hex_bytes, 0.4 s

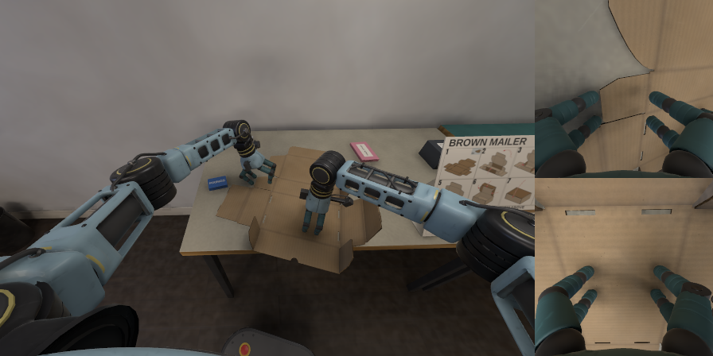R 147 536 337, 0 100 0, -26 0 -96, 77, tips 19 -47 131, 19 47 131, -19 47 131, -19 -47 131. L -18 535 503, 36 93 -9, 90 -37 -25, 60, tips 19 38 120, 19 -38 120, -19 -38 120, -19 38 120. Base. Camera 553, 0 72 69, 100 0 0

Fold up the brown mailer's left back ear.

8008008008008008004BA80080080080080C7FE8008008008008008007FC84380A80080080076D8008008008008008008007F480B800800800800800800
